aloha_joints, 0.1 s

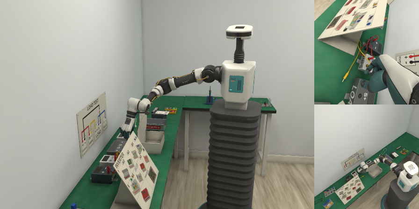R joints -9 72 89 63 -58 2, 375 -613 170, -25 -12 -96, 97 -7 -24, 8, tips 15 30 124, 15 63 125, 6 44 75, -10 40 66, -22 39 60. Torso joints 451. Base. Camera 1904 155 920, -89 -34 -30, -35 94 -1
[-0.153, 1.254, 1.545, 1.104, -1.014, 0.038, 0.09, 0.015, 0.030, 0.124, 0.015, 0.063, 0.125, 0.006, 0.044, 0.075, -0.010, 0.040, 0.066, -0.022, 0.039, 0.060, 0.451, 0.000, 0.000, 0.000]

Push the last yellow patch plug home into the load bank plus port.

[-0.164, 1.263, 1.547, 1.111, -1.004, 0.042, 0.09, 0.016, 0.029, 0.124, 0.014, 0.064, 0.125, 0.006, 0.044, 0.075, -0.010, 0.040, 0.066, -0.022, 0.039, 0.060, 0.451, 0.000, 0.000, 0.000]
